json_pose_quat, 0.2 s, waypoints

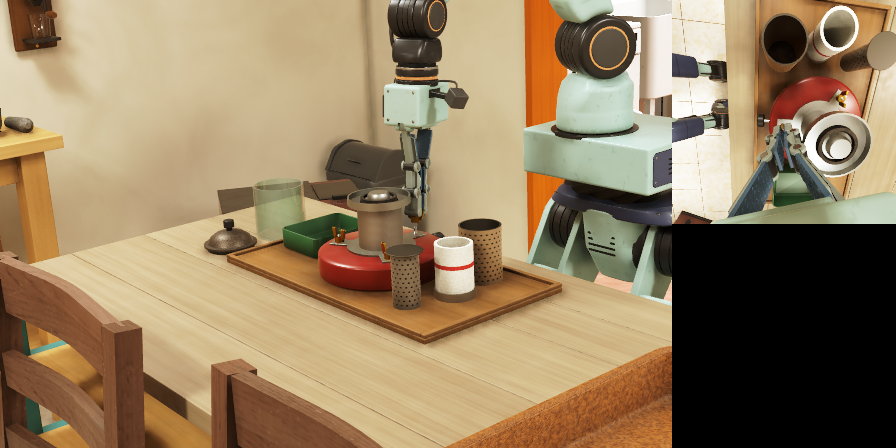R 456 5 101, 8 1 -100, 94 32 8, 3. Base. Camera 1494 1187 547, -57 -77 -29, -79 61 -7
{"arm": {"position": [0.456, 0.005, 0.101], "rotation": [0.029, 0.583, 0.812, 0.025], "gripper": 0.003}, "base": [0.000, 0.000, 0.000]}

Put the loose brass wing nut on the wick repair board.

{"arm": {"position": [0.447, 0.005, 0.120], "rotation": [0.028, 0.583, 0.811, 0.024], "gripper": 0.000}}
